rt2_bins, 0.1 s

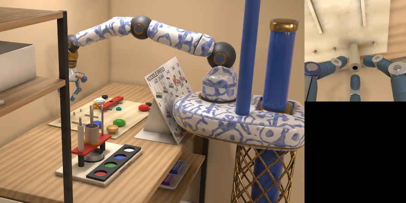R 727 52 105, 12 1 -99, 68 73 9, 33, tips 0 -24 147, 21 12 146, -21 12 146. Base. Camera -262 1713 725, 32 -90 -31, -94 -34 3

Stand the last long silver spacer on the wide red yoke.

0 128 128 121 128 128 128 196 128 128 128 128 128 128 128 128 128 128 128 128
